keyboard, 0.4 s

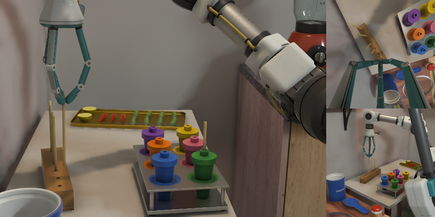R -198 287 1057, -1 100 -4, 70 -3 -72, 2, tips 0 -8 199, 7 3 200, -6 3 200. Camera 1301, 0 28 96, 100 -1 0

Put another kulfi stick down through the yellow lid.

> d80 r22 w41 i1 x2
